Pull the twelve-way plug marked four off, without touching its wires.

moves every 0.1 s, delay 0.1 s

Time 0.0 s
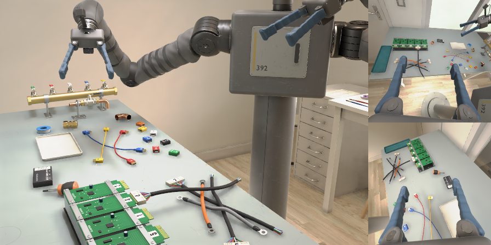C519 R429561532511565425402497483124e449579632 L557530502419553477473501596124e669541479

hold
R503502495501502500500
R508506487502506499493
R516512474503511498500
R524517463504516497486
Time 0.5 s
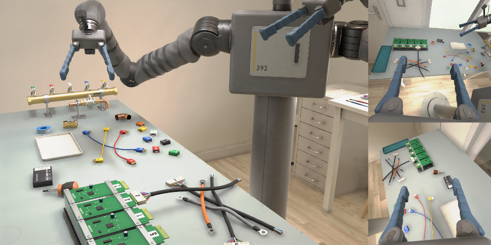C519 R431563528507567426401498488124e448579630 L557530502419553477473501596124e669541479

R529519455505519497500
R532520452506521497485
R533519451506521496500
R534519450506521496493
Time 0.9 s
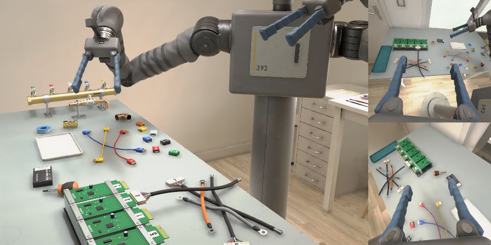C519 R440569514495571430400501509104e445577625 L557530502419554477473501596124e669541479

R532517454505520496500
R529515460504517497500
R525513466504515498500
R521512470503514498493
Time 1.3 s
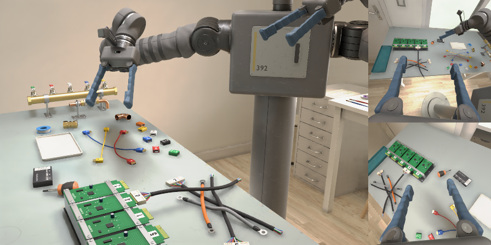C519 R451574499483576437405504531097e434559613 L557530502419554477473501596124e669541479

R518511472503513498500e495382462
R517511474503513497500
R519511473504512497493
R524514466504514496500
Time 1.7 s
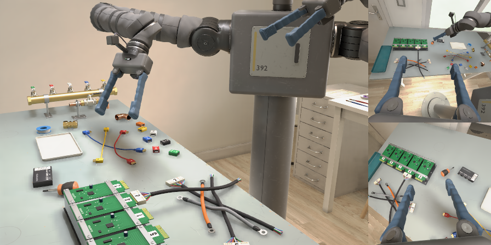C519 R458579489474579445412504548083e432515595 L557530502419554477473501596124e669541479

R529517458505517496494
R533520452505519496500
R535522450506520496493
R534524451506521495500
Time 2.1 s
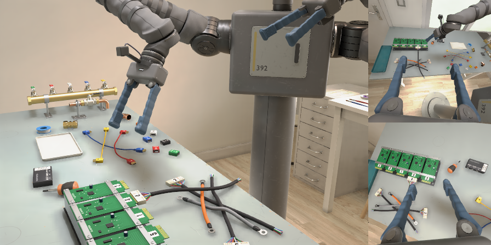C519 R468585474466583457425504566070e444497564 L557530502419554477473501596124e669541479

R532526452506521495493
R528528455505520496500
R523528460505518497500e533524440
R516525468504514497500e519535456
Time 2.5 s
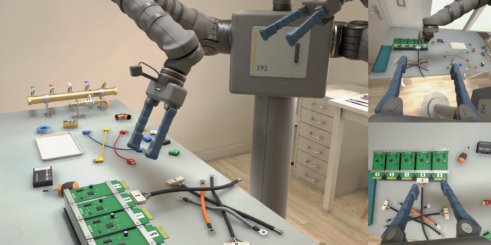C519 R477593460462587470441502581063e456497542 L557530502419554477473501596124e669541479

R509522477503511497500e506540471
R503515487e499530485
R501509494500503499500
R500503498499501500500
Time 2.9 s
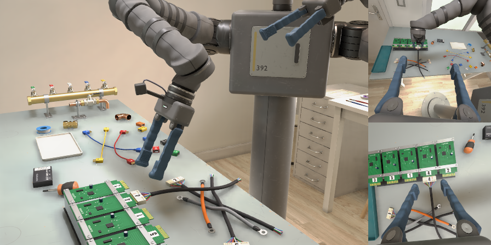C519 R480600452461590479452500587063e461509530 L557530502419553477473501596124e669541479

hold
hold
hold
R496505500
R496507500
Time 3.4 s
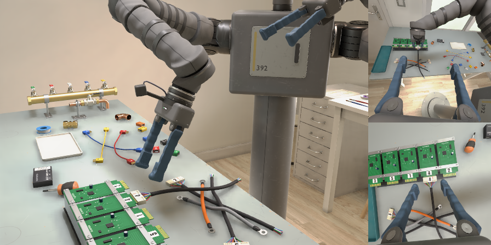C519 R480600452461589478452500588063e461510529 L557530502419553477473501596124e669541479

hold
hold
hold
hold
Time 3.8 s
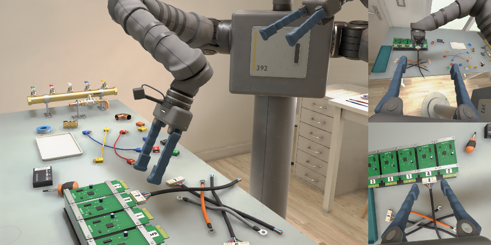C519 R479602452461589478452500588063e460511529 L557530502419553477473501596124e669541479

R498498500
R495496501
R489491503499501501500e498491506
R482487505499502502500
R476481507499502504500
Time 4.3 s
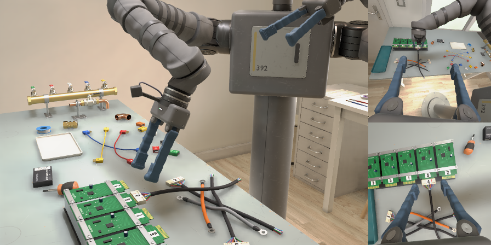C519 R476599453460589478453501588063e459509531 L557530502419553477473501596124e669541479

R469476510499503504500
R463471512499503505500
R458467516499504505500
R455464520499504506500
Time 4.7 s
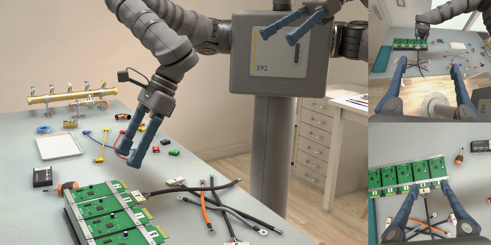C519 R466592456455587478455500589063e457505536 L557530502419553477473501596124e669541479

R452461526499505506500
R450460530499506506500e487475540
R450459535499507505500e487476544
R450461540499507504500e487479548
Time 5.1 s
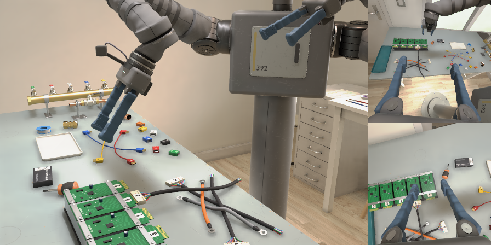C519 R450579465449583479460499592063e451498548 L557530502419553477473501596124e669541479

R452463545499507503500
R455466549500507502500
R460471551500507501500
R465476552500507499500e488497555
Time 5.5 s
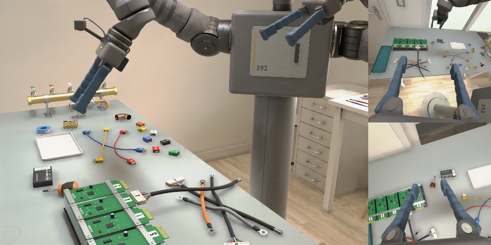C519 R432565482445581482468499595063e445492571 L557530502419553477473501596124e669541479

R470483552500506498500e488503556
R476488551499505496500e489508555
R484494548499503495500
R491498542498502494500
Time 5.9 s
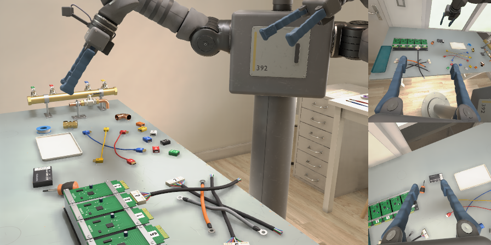C519 R424560497447583484473502596063e441493586 L557530502419553477473501596124e669541479

R497501535497500493500
R503503527496498493500
R508505519496495493500
R514507513495493494500
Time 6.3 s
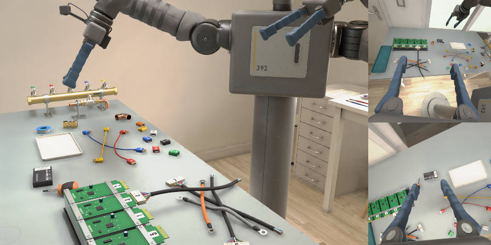C519 R423561509454586479472508596063e437502602 L557530502419553477473501596124e669541479

R518507506495492494500
R523507501495491494500e492536514
R527506497495490494500e493536508
R530504493494488495500e493537503
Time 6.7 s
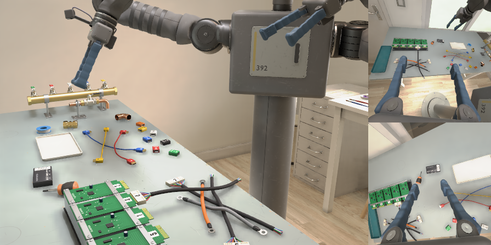C519 R429563511463588470464516592063e434514610 L557530502419553477473501596124e669541479

R531502490494488496500e493535499
R532500487494487497500e494532494
R533499486495487497500e494529490
R533497486495487498500e495526488
